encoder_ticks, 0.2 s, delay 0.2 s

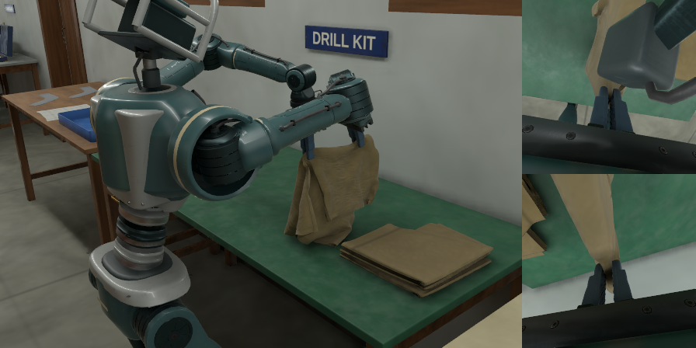R joints 102 9 -104 63 -92 64 56, 645 -13 1060, 44 12 -89, -3 99 12, 11. L joints 114 11 -108 91 110 -75 74, 454 -13 1065, 8 -3 -100, -1 -100 3, 5. Torso joints 432. Base. Camera -441 -1037 1519, 55 76 -35, 80 -59 -4
3209,2155,865,2767,1006,2774,2690,11,3343,2176,824,3079,3295,1194,2886,5,432,0,0,2048

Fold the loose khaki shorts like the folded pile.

3242,2116,881,2775,1016,2810,2731,6,3391,2240,831,3141,3338,1154,2876,0,432,0,0,2048
